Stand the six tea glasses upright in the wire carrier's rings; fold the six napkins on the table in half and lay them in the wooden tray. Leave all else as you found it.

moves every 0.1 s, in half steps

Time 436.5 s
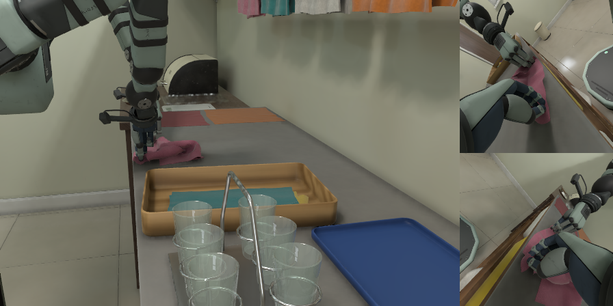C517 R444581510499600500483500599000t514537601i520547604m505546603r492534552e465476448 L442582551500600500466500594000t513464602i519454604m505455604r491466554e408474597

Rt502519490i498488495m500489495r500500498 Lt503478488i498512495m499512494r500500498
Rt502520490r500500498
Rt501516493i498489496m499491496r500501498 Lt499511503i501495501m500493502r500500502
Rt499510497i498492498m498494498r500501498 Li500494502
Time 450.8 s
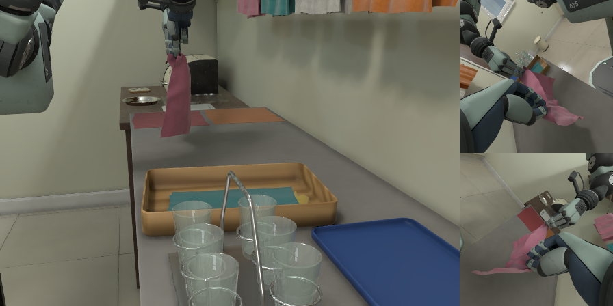C517 R468519515500600500483500599000t513534604i520545605m506545605r492536547e440448432 L460520553499600500479500598000t515468603i519456604m505463605r491464547e389450586

R526500504500504500500 L526500504500494500500
R535500505500506500500 L535498505501492498500
R544500505500508500500 L545498506501490498500
R550500507500510500500 L551498508500490500500
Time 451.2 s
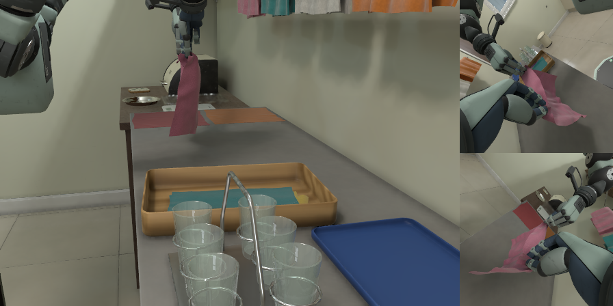C517 R475519516500600500488500599000t513534604i520545605m506545605r492536547e443449434 L468520555500600501473499596000t515468603i519456604m505463605r491464547e394451585

R553500509500510500500 L553498509498490499500
R556500508500510500500 L555498510498488499500
R556498508501512498500 L555498510501488498500
R554498507501512498500 L553498509501488498500
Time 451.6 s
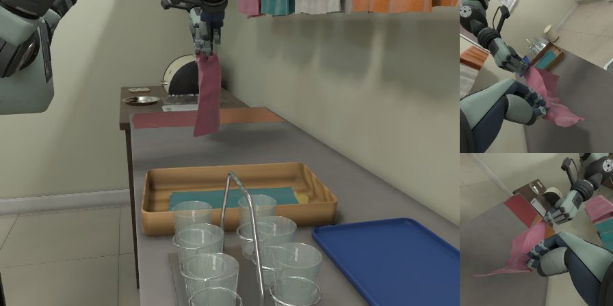C517 R486519518500600500494500600000t513534604i520545605m506545605r492536547e447452439 L479520557499600500466500594000t515468603i519456604m505463605r491464547e403456584

R554498507500510500500 L554496507500488500500
R554498507500510500500 L556498508500488500500
R555500510501510498500 L555498510499488497500
R553500509501510498500 L555498510499488497500
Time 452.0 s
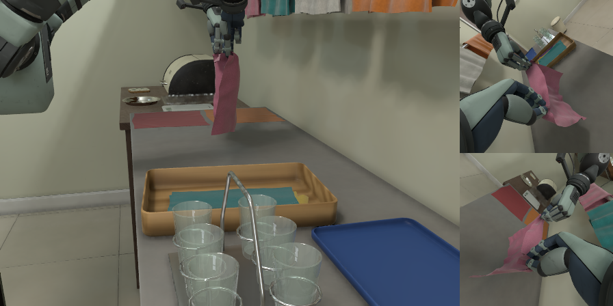C517 R498519521500600500502500600000t513534604i520545605m506546605r492536547e452457445 L491520559499600500458500591000t515468603i519456604m505463605r491464547e412461582

R553498509500512500500 L553498509500488500500
R554498507500512500500 L553498509500490500500
R554502507500510500500 L555500510501490498500
R550508507501508498500 L551508508501490498500
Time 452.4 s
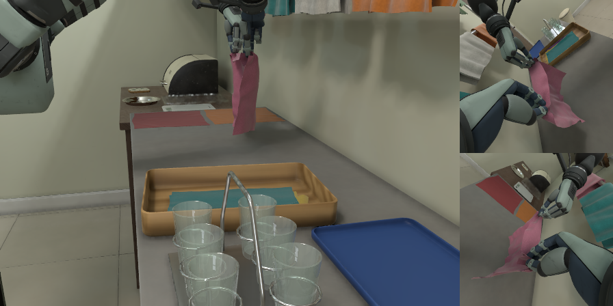C517 R512519523499600500511500599000t513534604i520544605m506546605r492536547e456463451 L505519562500600500450500587000t515468603i519456604m505463605r491464547e421469578

R536524506501506498500 L536524506500492500500
R520540503 L518540504
R495546497498502499500 L494546499
R472546492 L471544494
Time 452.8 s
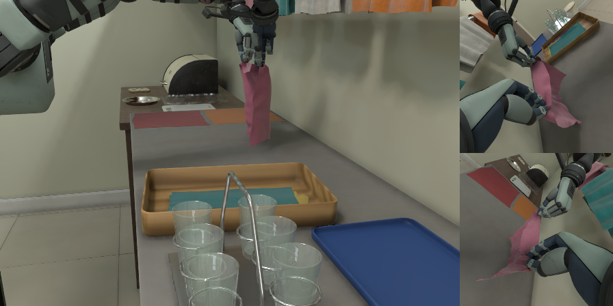C517 R517527524499600500514500599000t513534604i520544605m506546605r492536547e459467454 L510527563500600500447500585000t515467603i519456604m505463605r491464547e426475577

R460540489 L458540493
R459536491e502500478 L459536491
R475522494 L475524494
R490510497 L492508498
